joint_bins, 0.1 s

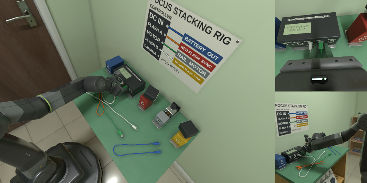R joints -13 16 95 -28 28 38, 622 20 54, 70 -6 -71, -9 -100 0, 24. Torso joints 135. Base. Camera 303 -316 701, 46 33 -82, 70 -71 10

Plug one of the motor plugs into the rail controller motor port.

128 128 128 128 128 128 72 128 128 128 128
